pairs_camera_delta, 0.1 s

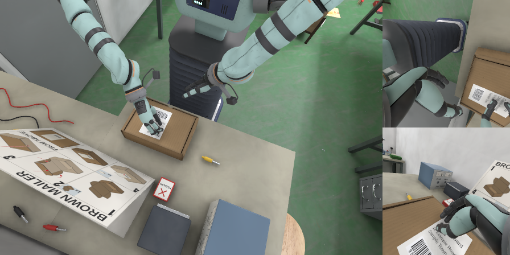R -106 -4 669, 39 48 79, 10 83 -55, 13, tips 13 27 104, 18 52 105, 3 52 106. L -12 -113 650, -87 40 30, -14 38 -91, 53, tips 13 -7 105, 18 -72 105, 3 -72 105. Base. Camera 1552, 10 -42 -90

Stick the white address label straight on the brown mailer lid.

R: position x=+2 y=+4 z=+13 rotation rx=-0.5 ry=-1.7 rz=-2.1 grip=+3 thumb thumb_x=+0 thumb_y=-2 thumb_z=+0 index index_x=+0 index_y=+2 index_z=+0 middle middle_x=+0 middle_y=+1 middle_z=+0 | L: position x=+4 y=+0 z=-3 rotation rx=+0.2 ry=+0.3 rz=+0.0 grip=+3 thumb thumb_x=+0 thumb_y=+2 thumb_z=+0 index index_x=+0 index_y=+0 index_z=+0 middle middle_x=+0 middle_y=-2 middle_z=+0 | base forward=+0 left=+0 turn_left=+0.0
